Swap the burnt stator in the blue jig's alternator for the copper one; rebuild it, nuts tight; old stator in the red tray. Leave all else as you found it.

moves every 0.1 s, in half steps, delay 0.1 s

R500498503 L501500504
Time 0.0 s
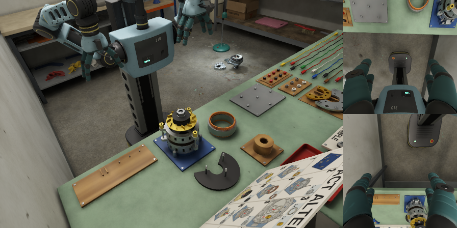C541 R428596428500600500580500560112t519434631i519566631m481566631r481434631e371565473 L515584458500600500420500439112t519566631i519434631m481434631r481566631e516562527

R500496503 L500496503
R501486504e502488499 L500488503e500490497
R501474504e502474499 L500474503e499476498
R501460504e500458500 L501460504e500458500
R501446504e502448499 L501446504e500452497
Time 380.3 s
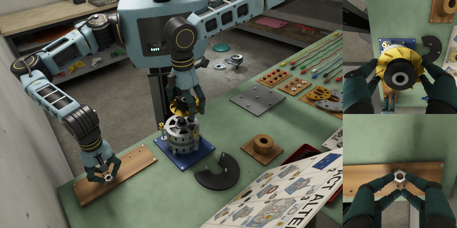C541 R436640348500600500419500442019t518483630i519518630m481508628r481495626e382579402 L499607379501600501559500419085t519551632i519449632m481450632r481551632e569537408

R531356517500438500500 L485524507
R533358517500430500500 L494514505
R532380516501436502500
R525408513501448502500
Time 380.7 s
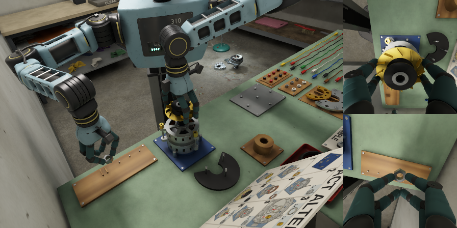C541 R441618350501600500443500418019t518483630i519518630m481507627r481494626e383572400 L497611380501600500559500419085t519551632i519449632m481450632r481551632e567538406

R517440509501466502500e512474486
Le498496501
R505484504
hold
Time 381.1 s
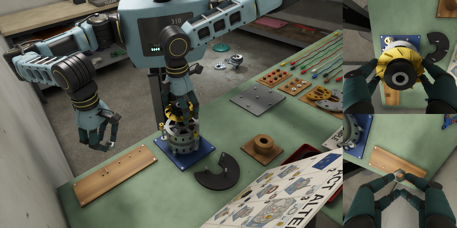C541 R443611351500600500456500410019t518483630i519518630m481507627r481494626e385569399 L497611380501600500559500419085t519551632i519449632m481450632r481551632e567538406

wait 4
Lt499490501i501516501m501515500r501482501
R502498503 L504496502
hold
hold
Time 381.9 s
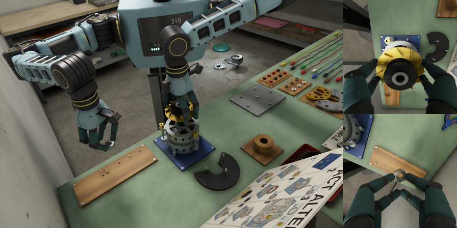C541 R443611351500600500456500410019t518483630i519518630m481507627r481494626e385569399 L497611380501600500559500419085t519551632i519449632m481450632r481551632e567538407

R502498503
hold
R502498503
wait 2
L502500503
L502506503
L502510503
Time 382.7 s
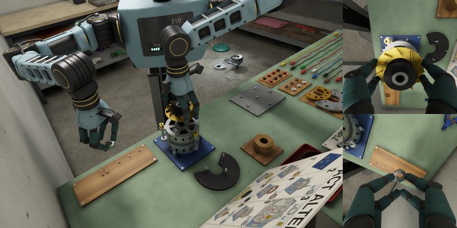C541 R443611351500600500456500410019t518483630i519518630m481507627r481494626e385569399 L498611380501600500559500419085t519551632i519449632m481450632r481550632e567538406

L502512503
L501512502
L500512503
L501512504
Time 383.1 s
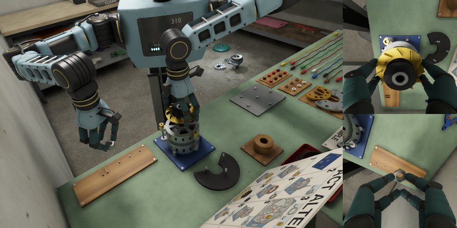C541 R443611351500600500456500410019t518483630i519518630m481507627r481494626e385569399 L498614380501600500559500419085t519551632i519449632m481450632r481550632e567539406

L501512504
L502512503
L502512503
L502512503
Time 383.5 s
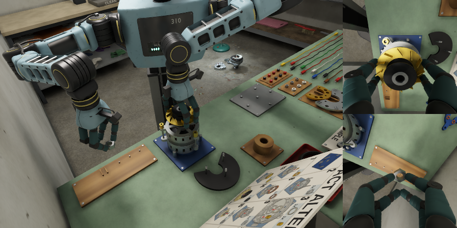C541 R443611351500600500456500410019t518483630i519518630m481507627r481494626e385569399 L498616380501600500559500419085t519551632i519449632m481450632r481550632e566540405

L502512503
L501512502
L501512502
L501512502
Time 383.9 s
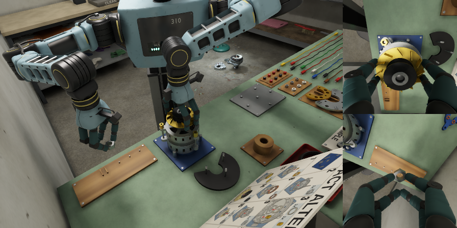C541 R443611351500600500456500410019t518483630i519518630m481507627r481494626e385569399 L498619380501600500559500419085t519551632i519449632m481450632r481550632e566541405

L502512503
L502512503
L502510503
hold
